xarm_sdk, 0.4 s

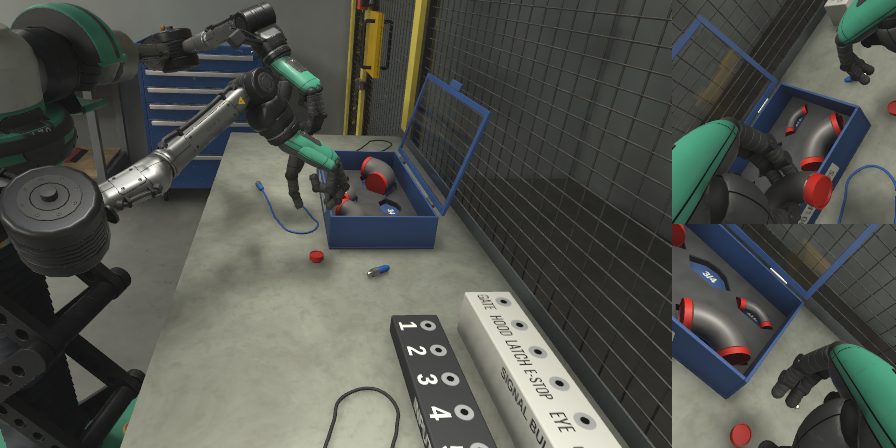R 539 115 120, 0 1 -100, 93 38 0, 38, tips 15 20 124, 24 73 126, 6 73 125, -10 40 66, -21 39 59. L 469 292 197, 1 1 -100, -98 22 0, 18, tips 13 -34 123, 24 -67 126, 6 -68 126, -10 -43 56, -22 -42 51. Base. Camera 684 -641 462, -12 89 -45, 99 16 5
right.set_servo_cartesian([539.3, 114.9, 120.0, 179.7, -0.7, 112.3])
right.set_gripper_position(333)
right.move_thumb(15.3, 20.4, 124.3)
right.move_index(23.9, 72.9, 125.7)
right.move_middle(6.0, 73.1, 125.3)
right.move_ring(-9.7, 40.1, 65.6)
right.move_little(-21.2, 38.7, 59.4)
left.set_servo_cartesian([468.8, 292.2, 197.3, -179.7, 0.4, -102.8])
left.set_gripper_position(162)
left.move_thumb(12.6, -34.1, 122.8)
left.move_index(23.8, -66.7, 125.7)
left.move_middle(6.1, -68.1, 126.4)
left.move_ring(-10.2, -43.2, 55.8)
left.move_little(-22.1, -42.0, 50.8)
base.move(0.0, 0.0, 0.0)

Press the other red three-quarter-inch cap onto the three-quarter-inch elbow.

right.set_servo_cartesian([542.2, 111.6, 68.7, 179.6, -0.7, 112.4])
right.set_gripper_position(324)
right.move_thumb(15.2, 21.3, 124.3)
right.move_index(23.9, 73.5, 125.7)
right.move_middle(5.5, 73.6, 125.3)
right.move_ring(-9.7, 40.2, 65.7)
right.move_little(-21.0, 38.8, 59.4)
left.set_servo_cartesian([468.9, 292.0, 197.4, -179.8, 0.4, -102.7])
left.set_gripper_position(29)
left.move_thumb(18.4, -63.9, 108.9)
left.move_index(21.5, -50.8, 121.2)
left.move_middle(5.4, -51.1, 119.6)
left.move_ring(-10.4, -43.4, 55.8)
left.move_little(-21.5, -41.5, 51.0)
base.move(0.0, -0.2, 0.0)
